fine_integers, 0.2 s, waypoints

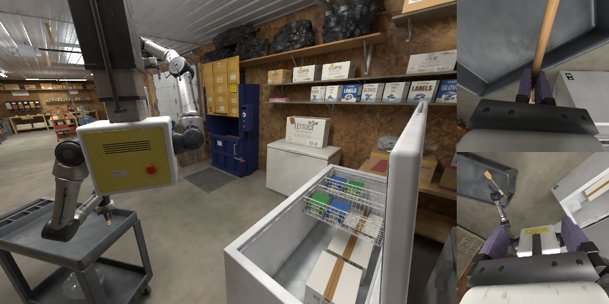R 447 -35 1177, 0 0 -100, 0 -100 0, 94. L 356 352 327, 0 0 -100, 36 -93 0, 11. Base. Camera -781 -222 1072, 93 -21 -32, -23 -97 -4
44726,-3537,117734,-31409,2,-5,9400,35592,35248,32650,30851,5679,-10,1109,0,0,0

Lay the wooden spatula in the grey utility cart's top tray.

44734,-3538,117746,-31412,-1,-7,9400,36313,38839,32350,30394,8105,-23,32,-6,6,2
